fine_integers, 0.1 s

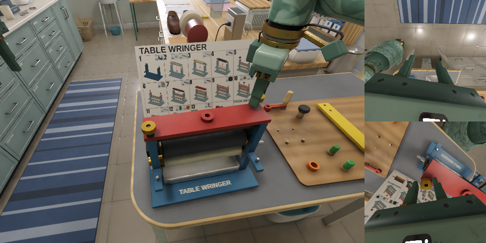R 522 -124 252, 0 1 -100, -89 46 0, 36. L 497 463 286, -1 1 -100, 100 5 0, 54. Base. Head 7 45. Camera 179 10 499, 70 8 -71, 12 -99 0
52203,-12358,25244,-16226,26822,30,3613,49658,46337,28614,-21583,-22694,-38,5374,0,0,0,1171,7910

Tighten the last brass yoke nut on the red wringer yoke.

52195,-12318,25261,-21675,22724,-63,3612,49624,46332,28644,-21586,-22696,-45,5374,-11,-4,0,1181,7913
